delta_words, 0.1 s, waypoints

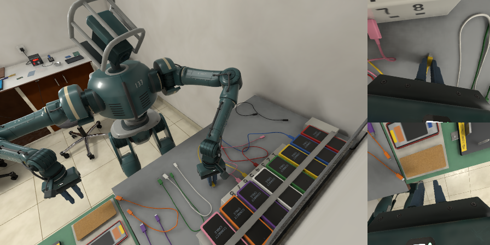R -488 648 338, 11 98 -14, -83 1 -56, 23. L 49 753 433, 3 99 -10, -95 0 -32, 11. Base. Camera 766, -7 66 74, 99 10 0

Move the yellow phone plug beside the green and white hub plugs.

R right 1 tipaway 0 L left 1 up 16 away 1 tipaway 0 close 5 B500500500
